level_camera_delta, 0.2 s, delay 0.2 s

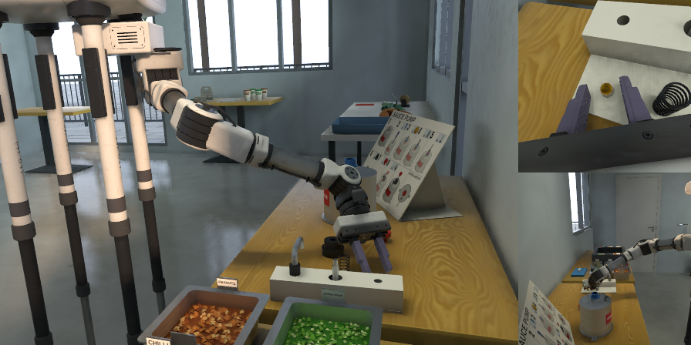R 225 435 860, 17 64 -75, -98 1 -22, 38. Base. Camera 467, -1 25 97, 100 5 0

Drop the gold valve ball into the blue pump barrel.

R501506493500500500475 B500500500
